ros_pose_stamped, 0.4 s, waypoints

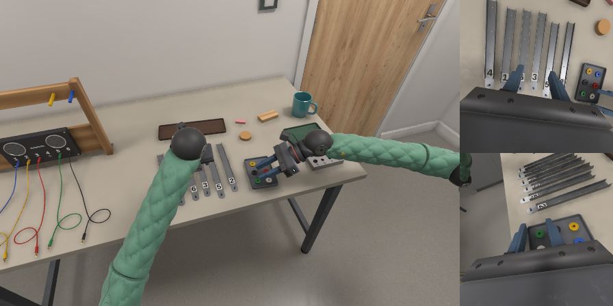R 751 48 60, 18 82 -54, 98 -22 0, 38. L 822 250 109, 45 -13 -88, -16 -99 6, 51. Camera 256 331 744, 65 -23 -72, -34 -94 -2
right_pose: {position: {x: 0.7515, y: 0.0476, z: 0.0599}, orientation: {x: -0.684, y: -0.548, z: -0.375, w: 0.301}}
right_gripper: {position: 0.0380}
left_pose: {position: {x: 0.8222, y: 0.2495, z: 0.1094}, orientation: {x: 0.968, y: -0.069, z: 0.238, w: 0.049}}
left_gripper: {position: 0.0510}

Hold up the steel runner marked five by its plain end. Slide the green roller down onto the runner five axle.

right_pose: {position: {x: 0.7509, y: 0.0467, z: 0.0600}, orientation: {x: -0.685, y: -0.548, z: -0.375, w: 0.301}}
left_pose: {position: {x: 0.9371, y: 0.1812, z: 0.0596}, orientation: {x: 0.991, y: -0.041, z: 0.131, w: 0.005}}
left_gripper: {position: 0.0420}
